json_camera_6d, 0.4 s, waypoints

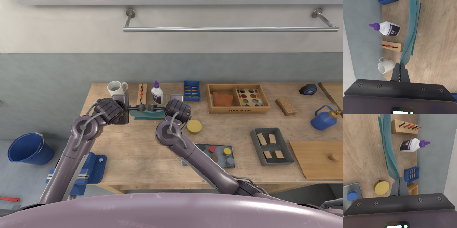R 19 -27 681, 0 -10 100, 0 -100 -10, 2. L -191 -27 680, 0 -9 100, 0 100 9, 2. Base. Head 0 56. Camera 739, 0 -56 -83
{"right": {"position": [0.019, -0.027, 0.681], "rotation": [-1.000, 0.000, 0.004, 0.000, -0.995, -0.095], "gripper": 0.002}, "left": {"position": [-0.191, -0.027, 0.680], "rotation": [1.000, -0.002, 0.000, 0.002, 0.996, 0.090], "gripper": 0.002}, "base": [0.000, 0.000, 0.000], "head": [-0.001, 0.978]}

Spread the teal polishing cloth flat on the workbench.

{"right": {"position": [0.019, 0.034, 0.697], "rotation": [-1.000, 0.001, 0.005, -0.001, -0.998, -0.062], "gripper": 0.000}, "left": {"position": [-0.192, 0.035, 0.696], "rotation": [1.000, -0.002, 0.000, 0.002, 0.998, 0.058], "gripper": 0.000}, "base": [0.000, 0.000, 0.000], "head": [-0.001, 0.978]}
